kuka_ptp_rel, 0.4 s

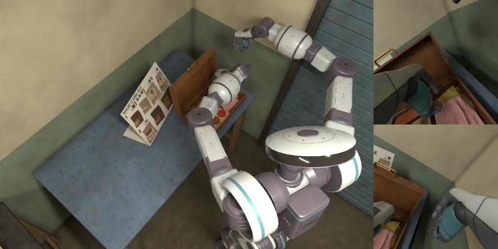R joints 95 53 -83 75 81 -54 10, 865 -394 321, 0 1 -100, 97 23 0, 23, tips 21 36 153, 30 79 155, 6 80 155. L joints 83 -8 -90 56 37 -83 93, 797 -247 138, 1 0 -100, -92 -39 0, 23, tips 22 -36 153, 30 -79 155, 6 -79 155. Torso joints 553. Base. Camera -144 510 1608, 46 -25 -85, -48 -88 0

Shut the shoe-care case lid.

R: PTP_REL {A1 -0.19, A2 -1.19, A3 0.35, A4 1.43, A5 -1.52, A6 0.31, A7 2.04}
R: GRIP(30.4)
R: SET_thumb({thumb_x -0.5, thumb_y -3.1, thumb_z -0.5})
R: SET_index({index_x -0.1, index_y 3.4, index_z -0.5})
R: SET_middle({middle_x 0.0, middle_y 3.0, middle_z 0.2})
L: PTP_REL {A1 -0.78, A2 4.57, A3 -2.98, A4 11.18, A5 -5.82, A6 -0.55, A7 4.55}
L: GRIP(29.7)
L: SET_thumb({thumb_x -0.2, thumb_y 2.3, thumb_z -0.3})
L: SET_index({index_x -0.2, index_y -3.4, index_z 0.0})
L: SET_middle({middle_x 0.1, middle_y -3.4, middle_z -0.4})
